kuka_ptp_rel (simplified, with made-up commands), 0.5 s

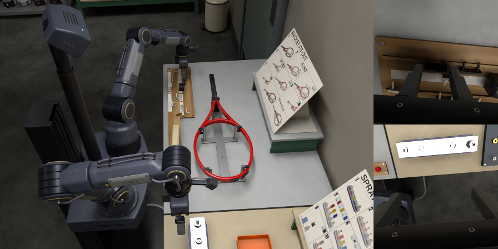R joints -46 -14 -43 88 -30 102 -3, 307 -386 346, 0 0 -100, 0 -100 0, 110. L joints 63 40 14 63 -24 63 -45, 356 668 27, 0 0 -100, 0 -100 0, 41. Torso joints 523. Base. Camera 322 -901 1231, 2 70 -72, 100 -5 -3

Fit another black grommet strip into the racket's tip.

L: PTP_REL {A1 -0.04, A2 0.70, A3 -0.19, A4 -0.03, A5 -0.12, A6 -0.61, A7 0.10}
L: GRIP(0.9)
